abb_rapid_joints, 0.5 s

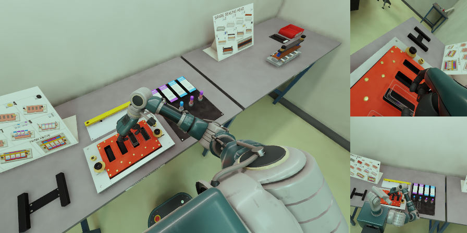R joints 29 21 -35 96 65 -87 -55, 462 -1 943, 0 0 -100, -10 100 0, 20, tips 16 22 107, 17 70 108, 6 45 65, -10 42 58, -22 41 52. Torso joints 832. Base. Head -30 56. Camera 114 -38 1541, 48 -28 -83, -50 -87 0
MoveAbsJ [29.0,21.2,-34.9,96.0,65.3,-86.9,-54.8], vmax, fine, tool0;
g_MoveTo 20.3;
Set_thumb [16.4,22.1,107.0];
Set_index [17.4,70.1,107.6];
Set_middle [6.1,44.6,64.5];
Set_ring [-10.4,42.3,57.6];
Set_little [-21.6,41.2,52.3];
Set_torso [831.6];
Set_base [0.0,0.0,0.0];
Set_head [-29.9,56.1];

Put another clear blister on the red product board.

MoveAbsJ [27.8,21.5,-35.7,96.6,63.3,-84.8,-55.8], vmax, fine, tool0;
g_MoveTo 16.3;
Set_thumb [16.4,23.3,105.5];
Set_index [17.4,66.9,106.5];
Set_middle [6.1,44.7,64.5];
Set_ring [-10.6,42.5,57.3];
Set_little [-21.3,41.1,52.3];
Set_base [-0.2,0.2,0.0];
Set_head [-29.7,56.0];
